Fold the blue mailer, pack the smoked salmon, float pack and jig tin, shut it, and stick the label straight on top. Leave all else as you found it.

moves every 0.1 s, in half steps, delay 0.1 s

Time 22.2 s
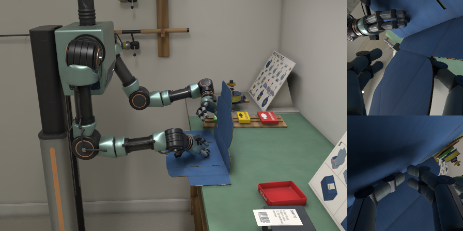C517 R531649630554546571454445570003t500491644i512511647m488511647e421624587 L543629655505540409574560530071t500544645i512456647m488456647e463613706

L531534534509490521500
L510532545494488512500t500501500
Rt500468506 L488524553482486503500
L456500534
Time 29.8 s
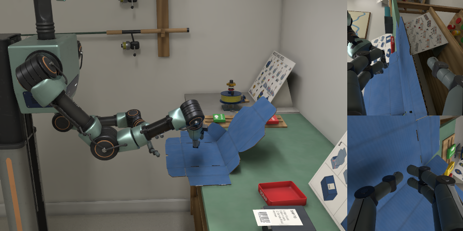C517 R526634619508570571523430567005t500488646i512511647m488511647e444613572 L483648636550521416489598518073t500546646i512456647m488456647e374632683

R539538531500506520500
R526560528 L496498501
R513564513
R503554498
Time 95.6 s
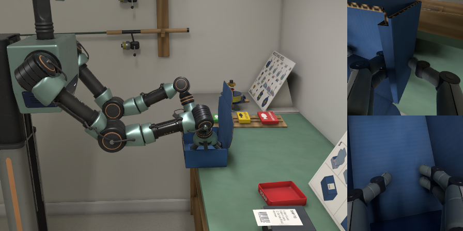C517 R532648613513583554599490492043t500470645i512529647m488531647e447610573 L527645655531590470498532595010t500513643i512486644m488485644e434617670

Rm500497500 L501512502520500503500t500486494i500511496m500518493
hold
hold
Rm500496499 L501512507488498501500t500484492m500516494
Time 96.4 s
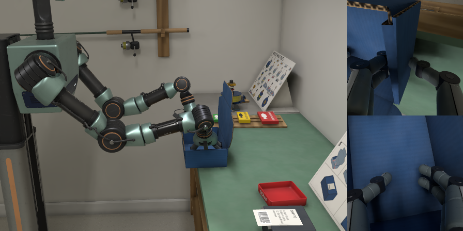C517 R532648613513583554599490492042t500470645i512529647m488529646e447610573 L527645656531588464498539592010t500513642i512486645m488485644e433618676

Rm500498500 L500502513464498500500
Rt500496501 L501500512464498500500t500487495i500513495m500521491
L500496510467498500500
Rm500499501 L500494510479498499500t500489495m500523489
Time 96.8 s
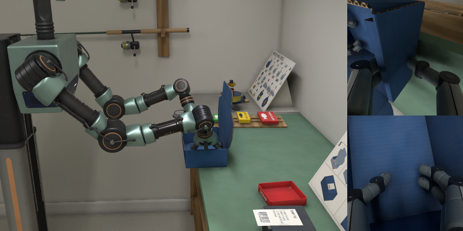C517 R532648613512583554599490492042t500469645i512529647m488528646e447610573 L527645657531577443498560580007t500510642i512488644m488485645e432619686

Lt500486495i500512495m500524489
Rm500500501 L499494506494500499500t500486495
Rt500497501 L501494504494500499500m500525488
Rm500501500 L501496504503498500500i500513494
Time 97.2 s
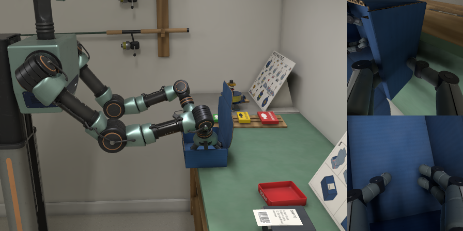C517 R532648613513583554599490492042t500469645i512529647m488528646e446611573 L527645657531574440498563578008t500511642i512488645m488484646e431619687

L501498502513498500500
Rt500497501m500501500 L500502500517500499500
Rm500501501 L502504499518500501500
Rm500501501 L502504499522498503500
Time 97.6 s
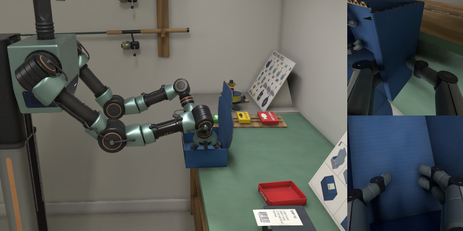C517 R532648613513583554599490492042t500470645i512529647m488529646e447610573 L527645657531580449498554584006t500510642i512488645m488485645e433619682

Rm500501501 L500506497527498502500
L500506497528500501500
Rm500502501 L502508496530500502500
L501510494531498501500
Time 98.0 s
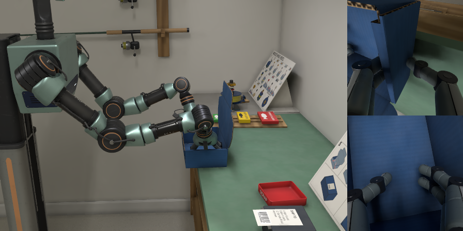C517 R532648613513583554599490492042t500470645i512529647m488529646e446611573 L527645656531589465498537593005t500510643i512489644m488487644e434617673

L501510494530498502500
L500512497520500503500t500486493i500510496m500520491
hold
hold
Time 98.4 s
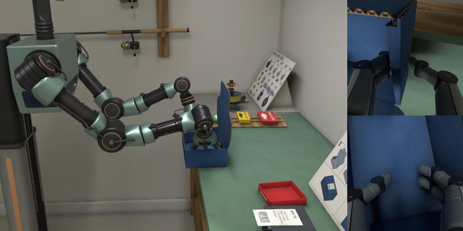C517 R532648613513583554599489492042t500470645i512529647m488529647e446611573 L527645656530593481498521598004t500511643i512490643m488489643e434616667

Lt500489495i500507498m500514494
Rm500502501 Lt500496498i500503499m500505498
L500512500t500501500i500499500m500499500
Rt500495502m500503501 Lt500502500i500498500m500498500
Lt500504500i500497500m500497500
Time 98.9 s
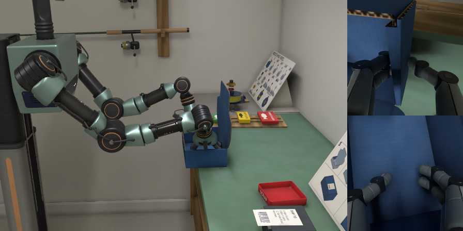C517 R532648613513583554599490492042t500470645i512529647m488529647e446611573 L527645656530593481498520598007t500512643i512488644m488487644e434616667

Lt500503500
hold
Lt500503501i500498501m500499501
Lt500504502i500496502m500497502
L500498497497500500500t500505502i500495502m500496502
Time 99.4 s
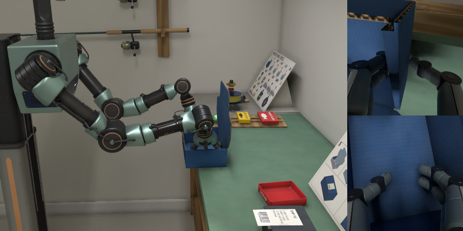C517 R532648613512583554599490493042t500470646i512529647m488529647e447610573 L527646656530594481497520598014t500516644i512485644m488485644e434616667

Rt500495501m500504501 L500494497493500501500
L500494497492500499500i500497501m500497501
L501494494492500499500t500502500m500498501
L501494494493500501500t500501500
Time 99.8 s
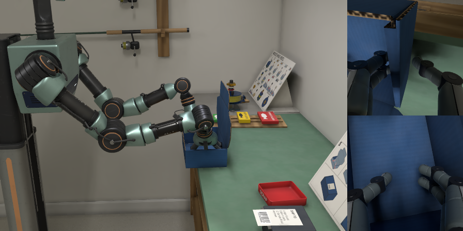C517 R532648613512583554599490493042t500470646i512529647m488529647e447611573 L527645655530592477497525597023t500520645i512481646m488481646e434617668

L502494496493500501500
Rm500505500 Li500499500
hold
Rt500495501
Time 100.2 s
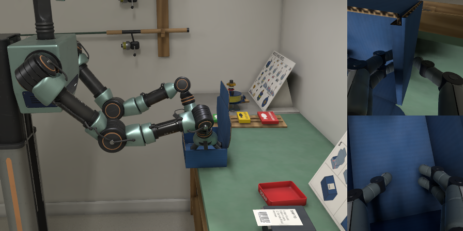C517 R532648613512583554599490492043t500470645i512529647m488530646e447610573 L527645655530592473497529596024t500521645i512480646m488480646e434617669

hold
L499498498t500505500i500495500m500495500
Rm500501501 L500496500497500500500t500509500i500491500m500491500
L500494503496500501500
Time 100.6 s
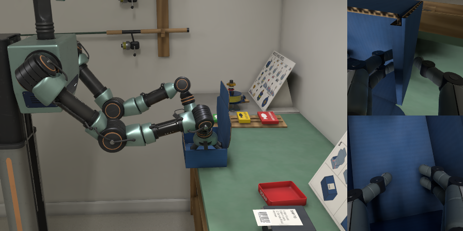C517 R532648613512583554599490493043t500470645i512529647m488532646e447610573 L527644654530591472497530595033t500526645i512476646m488476646e434617670

L501494507494500499500t500505500
Rm500500501 L502490506494500499500
L502474503m500499500
L503454500
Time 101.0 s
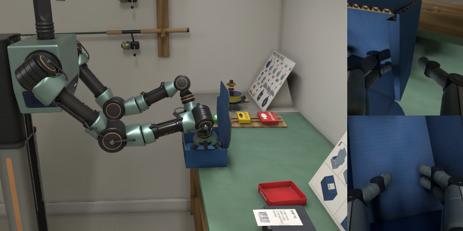C517 R532648613513583554599490492044t500470645i512529647m488531647e447611573 L527641656530590469497533594042t500530645i512471646m488471646e435616672

Rm500500501 L504446499
L507448499502500503500
Rm500500501 L512456506512504516500
Rm500499500 L517470515520508530500
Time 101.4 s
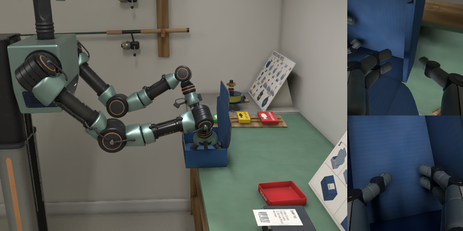C517 R532648613513583554599490492044t500469645i512529647m488531647e446611573 L528631656526593472497530595043t500531645i512471646m488471646e441611671

L514488527518506524500
L505506536509502511500
L498518527502500503500
L499522511
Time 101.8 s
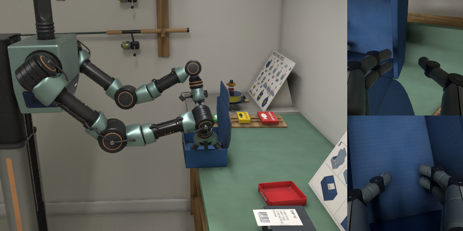C517 R532648613513583554599490492044t500469645i512529647m488530647e446611573 L530631663515597479497521598043t500531645i512471646m488471646e448605674

L500526500
Rt500497502 L500526500
Rm500498500 L501526502
Rm500497500 Li500501502
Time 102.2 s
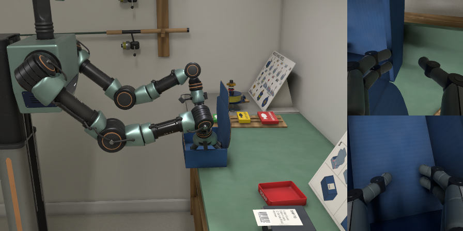C517 R532648613513583554599490492042t500471646i512529647m488531647e447610573 L530633663515596478497522597044t500531645i512469645m488470646e447605675

Rt500495501
Rm500497500 L500514500
Rt500494501m500497500 L500484497i500502503
L500454497
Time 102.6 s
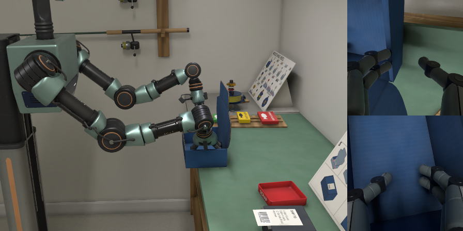C517 R532648613513583554599490492043t500470646i512529647m488530647e447610573 L530632663514597478497522597044t500531645i512469647m488470647e448605675

L502452496i500502501
Li500501499
Rm500499500 Li500500499
hold
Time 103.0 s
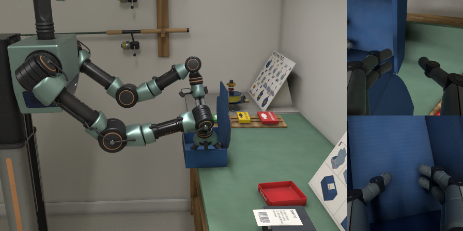C517 R532648613513583554599490492043t500469645i512529647m488529647e447610573 L530626663515597479496521598043t500531645i512471647m488470647e449603674

R494514495t500497501
R492488493498496497500
R490454490497490490500
R486412488498480478500t500499500m500500499
R478394482499474473500t500502499m500501500
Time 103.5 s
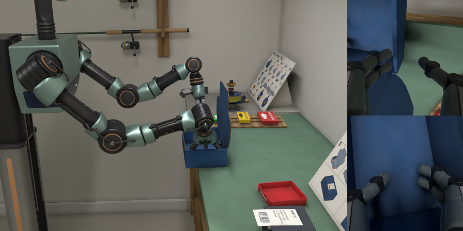C517 R532642611514583553599486497045t500467646i512529647m488528647e445612573 L530627663514597480496521598043t500531645i512471647m488470647e449603674

R470410475501486479500
R467440470505504491500 L492498499499500498500
R464470467511522504500t500501500 L463498498488498494500
R463490465514534515500 L430498498477494487500
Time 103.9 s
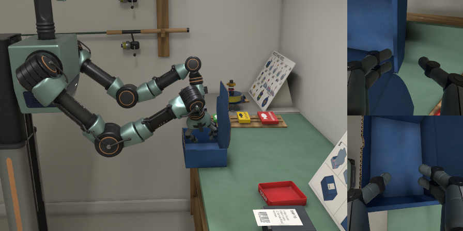C517 R526626606521580556596473501043t500469645i512529647m488529647e441616569 L529626662515596478497523597043t500531645i512471647m488470647e446606675

R457502465516542521500 L407496501469492483500
R452502461517548522500 L394494501464492480500
R451502457517552522500 L393502499466492479500
R451502457518554524500 L407516494471492479500
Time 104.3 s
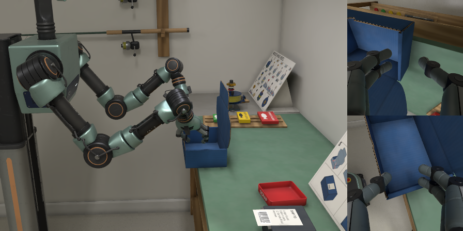C517 R517626598528577557594489468043t500469646i512529647m488529647e431623560 L510626662530586459496544590043t500531645i512471647m488470647e425623685

R459514463516546521500 L433536489481492482500
R473536475511530514500 L465558484495492484500
R487556487505514506500 L489574483505492484500
R496566495 L497578482508490484500
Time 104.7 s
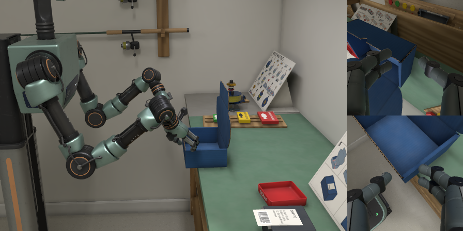C517 R510631591535576555582505442043t500469646i512529647m488529647e420628553 L499634660544577454497553585043t500531645i512471647m488470647e404631684

R499558498 L495566486507492487500
R498530501500500500500 L495532494
L497508500
hold
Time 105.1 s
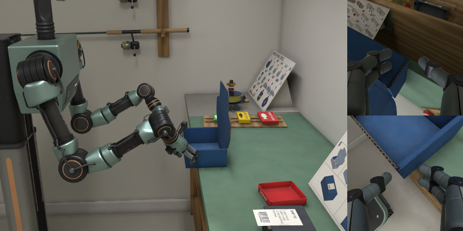C517 R510640591535575555581505442043t500469646i512529647m488529647e417629554 L498645657551575459497550587043t500531645i512471647m488470647e396633677

hold
R497498500
hold
R494498499 L497496500
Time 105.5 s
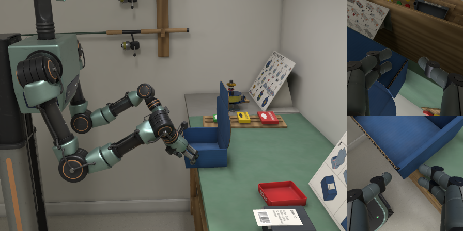C517 R510640591535576555581505442043t500469646i512529647m488529647e417629554 L499645657551575459497550587043t500531645i512471647m488470647e396633677

hold
R497498500
hold
hold
R507498509 L511498501
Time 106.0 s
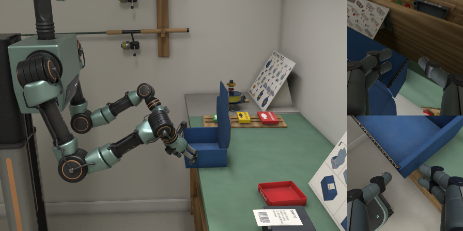C517 R510640591535576555581505442043t500469646i512529647m488529647e417629554 L498645657551575459497550587043t500531645i512471647m488470647e396633677

R521498517 L529498505
R541498524 L551498514
R560498525500502500500 L563500519
R568496526 L570498522
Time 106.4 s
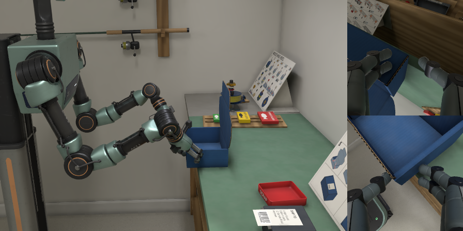C517 R518640595535575555581505441043t500469646i512530647m488529647e424626559 L508645660551575459497550587043t500531645i512471647m488471646e405631680

R568496523 L568498523
R566496523 L567496524
R564498521 L563498522499502498500
R552498518500502497500 L549498518
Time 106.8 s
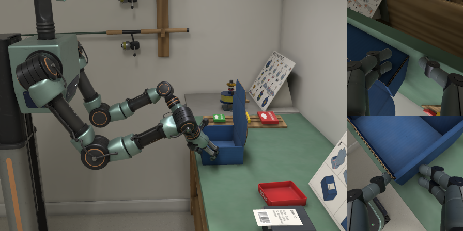C517 R533640600535576555581505441043t500469646i512530647m488529647e436620564 L523645664551575458498550587043t500531645i512471647m488471646e418627686

R533496510 L533496513
R502492493 L499490506
R480482480 L472478504
R470458475 L467454513
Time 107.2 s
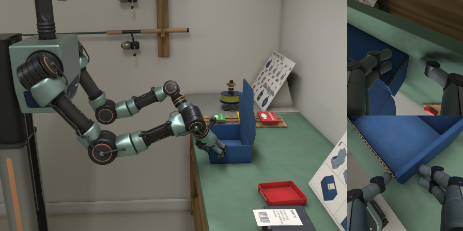C517 R535639600536575555580505441043t500469646i512530647m488529647e438619564 L525643666551575458498550586043t500531645i512471647m488471646e420626688

R473432475 L475430527
R480420477 L483422533
R484422479 L484426532
R489448489 L489452519
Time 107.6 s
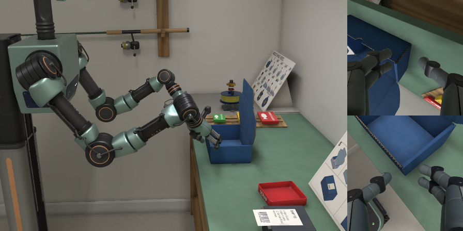C517 R531624595537575555580504440043t500469646i512530647m488529647e439618560 L520629673551575458498550587043t500531645i512471647m488471646e421624696

R492480493
R496496498
hold
hold
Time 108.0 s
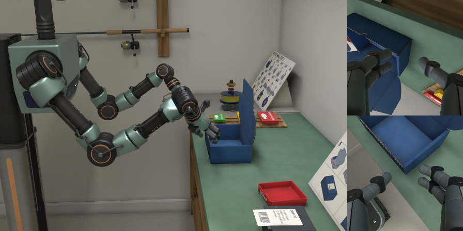C517 R530621594536575555580505440043t500469646i512530647m488529647e440617559 L520626673551575458498550587043t500531645i512471647m488471646e422623697

hold
R498498501
R500498500
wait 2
R497498500
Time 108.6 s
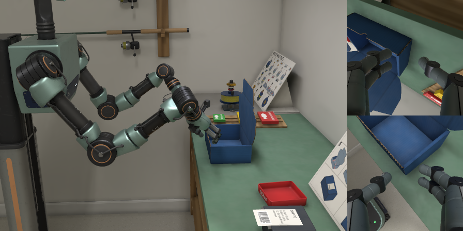C517 R531621594536575555580505441043t500469646i512530647m488529647e440617559 L520626673551575458498550587043t500531645i512471647m488471646e422623697

hold
R490496490494492495500t500505500i500495500m500495500 L490494523498488504500t500508500i500491500m500492500
R475492474483474485500 L476488564493468511500t500517500i500483500m500483500
R464488460476462476500t500505500i500495500m500495500 L466482597491454515500t500523500i500476500m500476500
R460486455474456472500t500505500i500495500m500495500 L462480608489448516500t500520500i500480499m500480500
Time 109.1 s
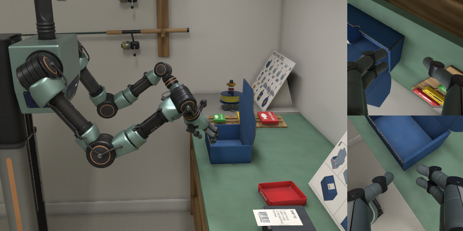C517 R527620589535577553588491454034t500474646i512525647m488525647e439618555 L516625685553577465478553582074t500546646i512455647m488455647e417621709

R463488453472456474500t500503499i500497499m500498499 L462480605488448517500i500488499
R466488450472456474500t500511497i500491498m500492498 L465480605488446517500
R469488453473458475500t500504499i500497499m500497499 L466480603488448517500
R468486452472458474500t500508498i500494499m500493499 L464480604488446517500
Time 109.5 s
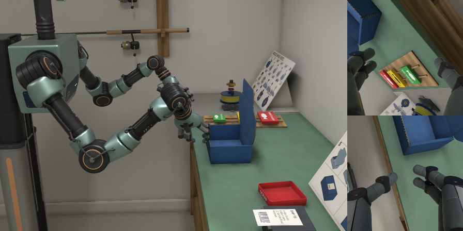C517 R520618579535581548594467488019t500482644i512518645m488519645e435618545 L509621708554581479443554562097t500558646i512444647m488444647e408611731

R469484453474458472500t500496502i500502501m500502501 L466480603488448517500
R469484450474456472500 L464482607489446519500
R472482451472456474500 L464480607489448519500
R475482451472458474500 L466480603488448517500
